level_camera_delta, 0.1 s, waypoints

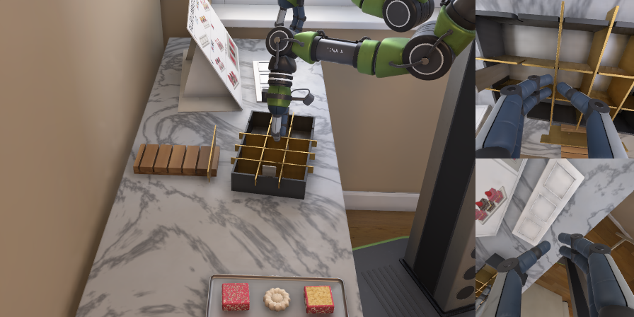R 155 704 1594, 0 100 0, 74 0 67, 12, tips 0 -15 145, 12 14 146, -12 14 146. L 102 809 1205, 2 99 11, -19 11 -98, 7, tips 0 12 145, 12 -12 146, -12 -12 146. Base. Camera 1725, 0 59 80, 100 0 0

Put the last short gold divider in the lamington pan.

R501500500501500499499t500500500i500498500m500498500 L492485498500499500503t500502500i500500500m500500500 B501500500
